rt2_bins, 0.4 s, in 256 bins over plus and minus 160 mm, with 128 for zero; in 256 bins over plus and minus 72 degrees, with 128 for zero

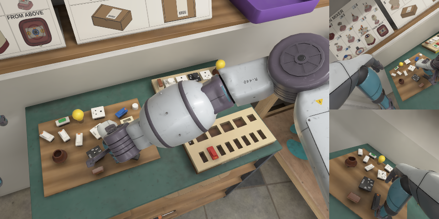R 703 110 88, -1 0 -100, 99 13 -1, 61, tips 21 3 153, 21 114 155, 8 55 92. L 609 329 412, 0 0 -100, -100 0 0, 119, tips 22 14 152, 30 -130 154, 6 -130 154. Base. Camera 311 92 862, 52 -24 -82, -35 -94 5

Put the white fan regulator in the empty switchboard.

0 167 140 129 128 127 71 124 128 128 128 128 128 128 128 128 128 128 128 128 128 128 128 0 128 128 128 128 128 128 128 128 128 128 128 128
